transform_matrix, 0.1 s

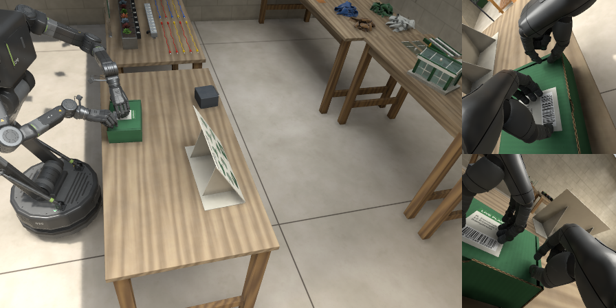R 491 -104 99, 46 11 -88, 87 12 48, 1, tips 16 36 124, 16 61 126, 7 43 74, -10 40 66, -22 39 60. L 485 1 97, -1 2 -100, -54 84 3, 50, tips 15 -14 125, 21 -79 125, 5 -78 125, -12 -80 122, -27 -82 109. Base. Camera 1044 -1487 1324, 2 72 -70, 99 5 9
right matrix: -0.161 0.871 0.464 0.491 0.986 0.123 0.111 -0.104 0.040 0.476 -0.879 0.099; gripper: 0.001; thumb: 0.016 0.036 0.124; index: 0.016 0.061 0.126; middle: 0.007 0.043 0.074; ring: -0.010 0.040 0.066; little: -0.022 0.039 0.060
left matrix: -0.841 -0.541 -0.015 0.485 -0.541 0.840 0.022 0.001 0.000 0.027 -1.000 0.097; gripper: 0.050; thumb: 0.015 -0.014 0.125; index: 0.021 -0.079 0.125; middle: 0.005 -0.078 0.125; ring: -0.012 -0.080 0.122; little: -0.027 -0.082 0.109
base: 0.000 0.000 0.000

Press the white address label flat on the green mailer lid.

right matrix: -0.159 0.873 0.462 0.491 0.987 0.124 0.107 -0.103 0.036 0.473 -0.881 0.096; gripper: 0.009; thumb: 0.015 0.029 0.126; middle: 0.007 0.044 0.073; ring: -0.010 0.040 0.065; little: -0.021 0.039 0.059
left matrix: -0.840 -0.542 -0.018 0.525 -0.542 0.840 0.026 0.011 0.002 0.032 -1.000 0.096; gripper: 0.051; index: 0.021 -0.080 0.125; middle: 0.004 -0.081 0.126
